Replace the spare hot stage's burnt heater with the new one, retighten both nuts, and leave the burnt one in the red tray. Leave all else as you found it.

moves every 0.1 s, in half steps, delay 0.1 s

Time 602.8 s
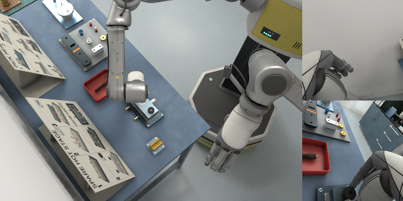C567 R486806392500600500496500600013t515530634i516571636m507549567r489547560e483713437 L548702305500600500547500588104t509510633i525388635m507387635r489387631e637696314

R503476501t499495499i500505499m500499503r500499503
R504462499500498500500t499492500i500509499m500499505r500497506
R509466495500482500500t499495501i500507500m500498508r500497507
R513478489500464500500i500503501m500499508r500498507
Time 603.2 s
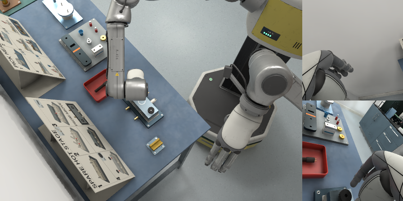C567 R486800392500600500494500600023t514524634i516578635m507547571r489545565e483710439 L549702305500600500547500588104t509510633i525388635m507387635r489387631e637696314

R514488487501448502500m500500507
R516494484501438502500t500501500i500499500
R518496483500434500500r500500501
R519496483500434500500
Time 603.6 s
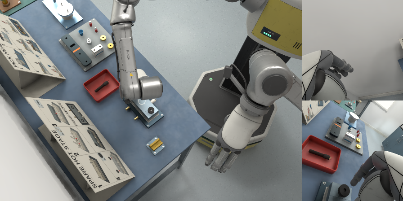C567 R489798388500600500454500589023t514523634i516579636m507547580r489543570e484707437 L549702304500600500547500588104t509510633i525388635m507387635r489387631e637696314

R519496481500432500500e504482488
R519498481500432500500e504482492
R519498481501434502500e501484497
R519496483499434503500
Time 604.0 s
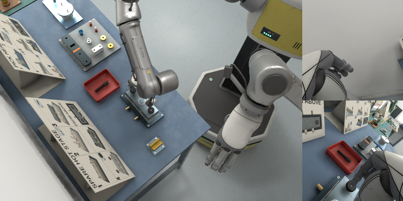C567 R493798384500600500416500554023t514523634i516578635m507547580r489543571e484703435 L549702305500600500547500588104t509510633i525388635m507387635r489387631e637696315

R519496483498432501500
R519498483500432500500
R518498483500434500500
R519498481498434501500
